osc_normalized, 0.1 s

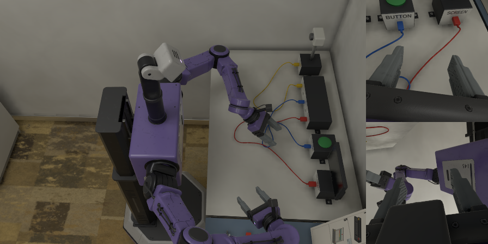R 385 -229 945, -47 82 -34, -87 -50 0, 70. L 509 51 915, 73 -29 -62, -37 -93 0, 70. Base. Camera 238 -763 2224, -7 56 -83, 100 4 -6

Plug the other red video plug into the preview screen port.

done
